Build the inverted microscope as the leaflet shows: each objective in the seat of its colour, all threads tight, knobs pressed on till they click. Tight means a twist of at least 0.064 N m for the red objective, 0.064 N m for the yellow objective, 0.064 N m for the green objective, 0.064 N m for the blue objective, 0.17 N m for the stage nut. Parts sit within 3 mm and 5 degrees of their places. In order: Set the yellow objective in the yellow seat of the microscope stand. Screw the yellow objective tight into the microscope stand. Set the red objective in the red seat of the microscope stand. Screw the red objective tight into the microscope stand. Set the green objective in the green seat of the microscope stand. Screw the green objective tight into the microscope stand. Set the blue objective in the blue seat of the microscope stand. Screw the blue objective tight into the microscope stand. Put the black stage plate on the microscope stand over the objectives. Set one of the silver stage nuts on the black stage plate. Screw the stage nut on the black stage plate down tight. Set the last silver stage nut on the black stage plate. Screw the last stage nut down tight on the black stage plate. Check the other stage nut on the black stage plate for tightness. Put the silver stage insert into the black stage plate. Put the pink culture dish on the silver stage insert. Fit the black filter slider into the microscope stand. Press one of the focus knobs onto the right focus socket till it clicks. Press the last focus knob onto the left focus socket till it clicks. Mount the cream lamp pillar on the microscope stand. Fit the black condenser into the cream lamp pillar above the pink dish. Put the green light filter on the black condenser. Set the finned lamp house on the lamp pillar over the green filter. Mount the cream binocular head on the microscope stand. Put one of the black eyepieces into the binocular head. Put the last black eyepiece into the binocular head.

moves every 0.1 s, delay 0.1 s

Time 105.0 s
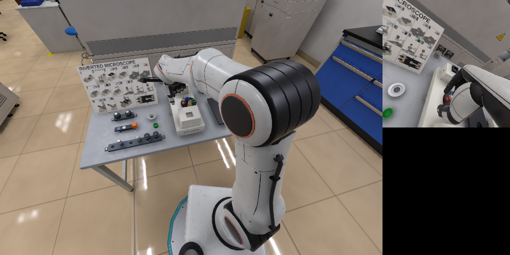C553 R472638407502600500489500599021t522536676i522596678m509562606r486557593l470555584e527535291

R486500485500475502500
R488500487499477502500
R490500488499478502500
R490501488499478501500
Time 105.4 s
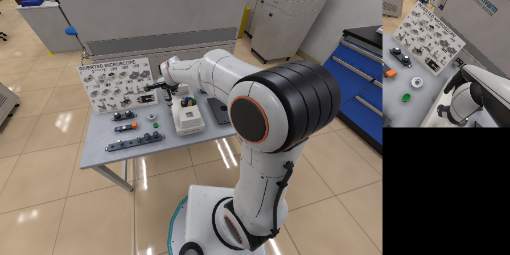C553 R467638402501600500458500591021t522536676i522596678m509562606r486557593l470555584e528535289

R489501487499478501500
R488501487499477502500
R487501486499476502500
R486502485499475502500
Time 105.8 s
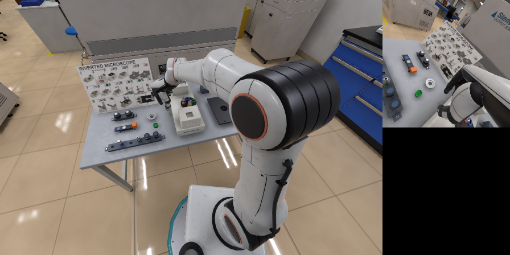C553 R462639396501600500430501571021t522536676i522596678m509562606r486557593l470555584e529535290

R484503483499471501500
R483504482499468501500
R482504481498467501500
R481505480498466501500
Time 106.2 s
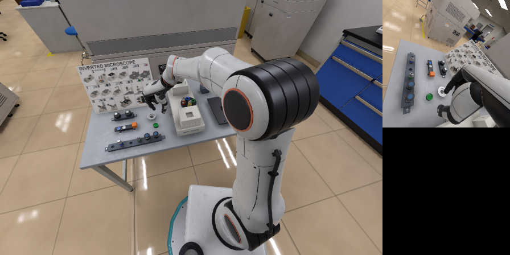C553 R453641388502600501404501527021t522536676i522596678m509562606r486557593l470555584e526538297

R481505480498465501500
R481506479498464501500
R481507479498464501500
R481507480498465500500
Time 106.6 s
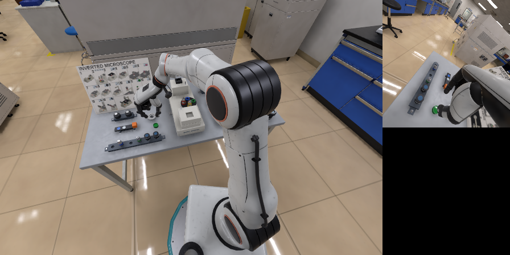C553 R444643379501600501403501475021t521536676i522596678m509562606r486557593l470555584e520544306

R480508479498465500500
R479509478498465500500
R476512475498467499500
R474515473498469499500
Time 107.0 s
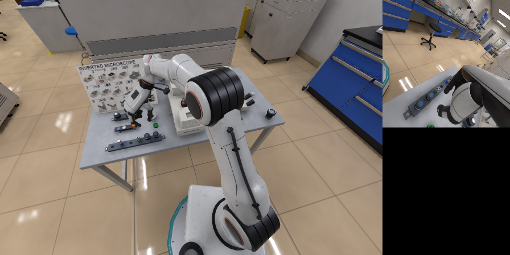C553 R436646371500600501425501434021t522536676i522596678m509562606r486557593l470555584e512551313

R475518474498476499500
R480520478499485499500
R488517486499494500500
R495512493
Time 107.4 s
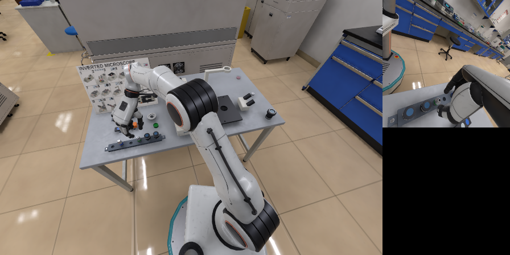C553 R426655361502600500449501414021t521536676i522596678m509562606r486557594l470555584e500560316

R500507498
R501504499
R501501499500500500500
hold
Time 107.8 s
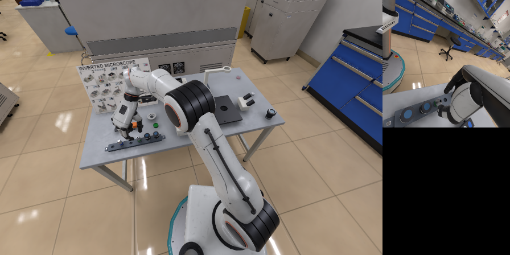C553 R426657361502600499448500414021t522536676i522596678m509562606r486557594l470555584e499561316

hold
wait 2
R501505500500499501500
R500511500
R500517499
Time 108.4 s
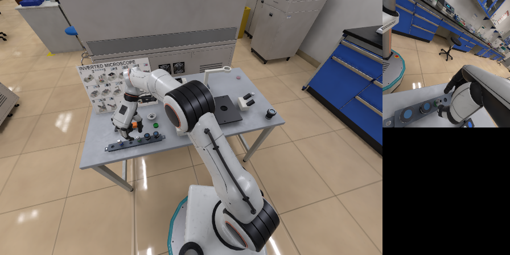C553 R426659361501600499449500414021t522536676i522596678m509562606r486557594l470555584e499562317

R501518499
R501516499
R501511499
R501505499
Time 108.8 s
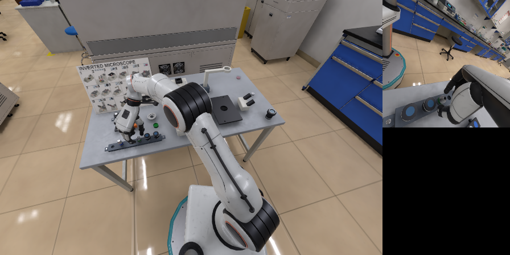C553 R426666361501600499449500414021t521536676i522596678m509562606r486557594l470555584e498564318

hold
hold
Rt500505500i500494500
hold
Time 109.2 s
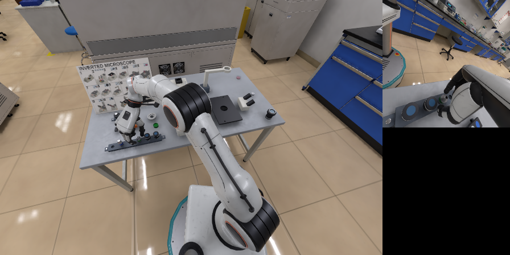C553 R426667361501600499449500414021t522536676i522596678m509562606r486557594l470555584e498564319

Ri500494499
Rt500503500i500494499
Rt500503500i500495500
Rt500503500
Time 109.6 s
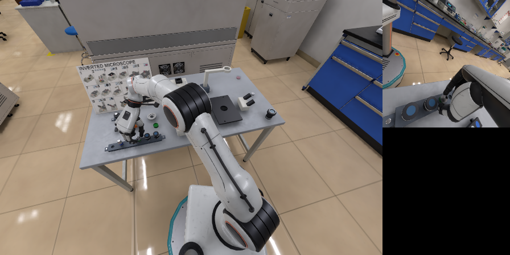C553 R426667361501600499449500414011t522542676i522587678m509562606r486557594l470555584e498564318

Rt499504500i500496500
Ri500501500
Rt500499500i500499500
Rt501505499i501493498m500500498r500500499l500500499
Rt501510497i502487496m500499495r500500496l501500496
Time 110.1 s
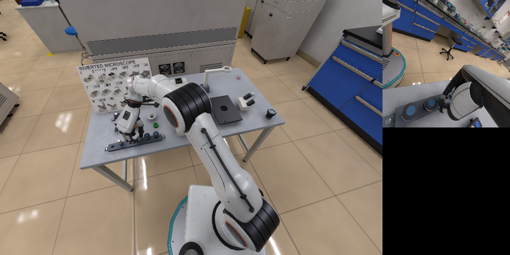C553 R426667361501600499449500414009t521544677i522587678m509562606r486557594l470555584e498564318

Rt501515496i502485495
Rm500500495r500500496l501501496
Rm500500495r500500496l501501496
Rr500500496
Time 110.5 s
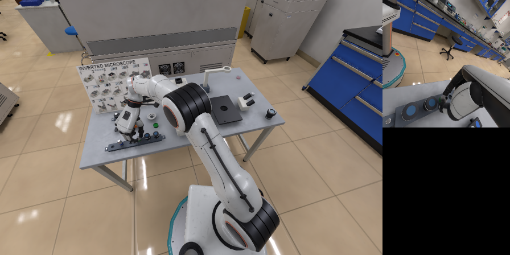C553 R426667361501600499449500414006t521545676i522584678m509562600r486557589l470556580e498564318

Rm500500496r499501496l500501497
Rm500500496r499501496l500501497
R501494499
R501486499m500500496r500501497l500501497
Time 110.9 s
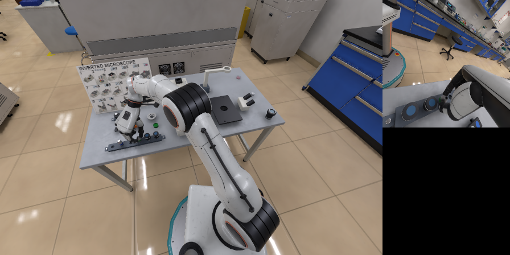C553 R426667361501600499449500414006t521545676i522584678m509562595r486558584l470557576e498564318

R502474503500501500500
R505462509500502500500m500501497r500502498l500501498
R510455520500505500500
R515455531500508500500m500502498r499502498l500501499
